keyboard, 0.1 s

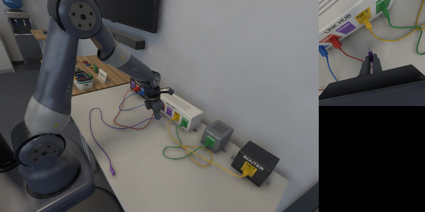R 35 478 626, 21 97 11, 45 1 -89, 11. Base. Camera 550, 5 55 83, 100 -10 0

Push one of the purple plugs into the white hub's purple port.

> d6 f3 w9 q3 x11
